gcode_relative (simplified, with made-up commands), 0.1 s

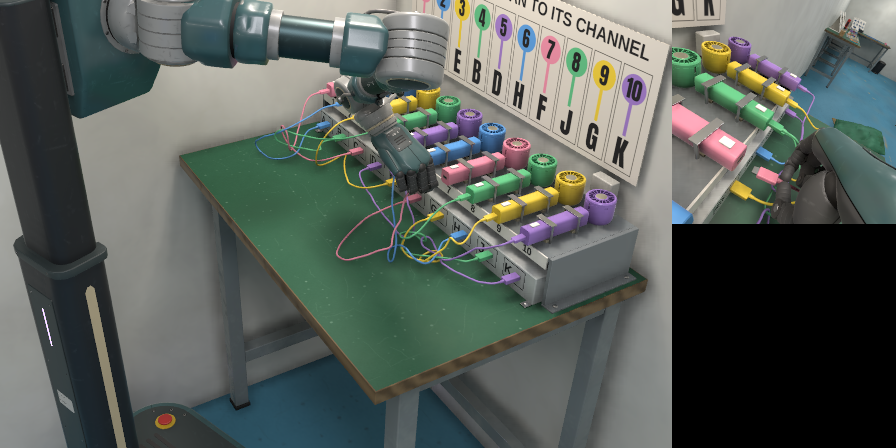R 451 -350 111, 25 -9 -96, -26 -97 2, 0, tips 18 39 106, 19 53 108, 7 43 70, -10 41 62, -21 40 56. Base. Camera -645 -1069 892, 64 54 -55, 65 -76 0

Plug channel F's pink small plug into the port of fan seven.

G91 G1 X1.4 Y-1.5 Z0.1 A0.0 B0.0 C0.0 S0.2
